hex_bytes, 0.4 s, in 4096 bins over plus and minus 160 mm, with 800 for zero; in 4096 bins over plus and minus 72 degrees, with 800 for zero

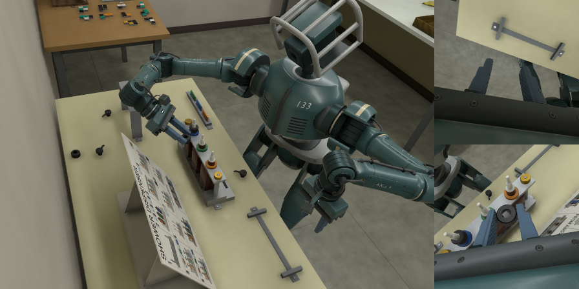R -34 775 833, 78 60 -18, -23 0 -97, 32. L 321 765 531, 0 100 0, -51 0 86, 44. Base. Camera 995, 6 69 72, 100 -9 0

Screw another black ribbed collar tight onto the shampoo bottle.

A2686DB388268097E5FFE8008008008008008009A7800800800
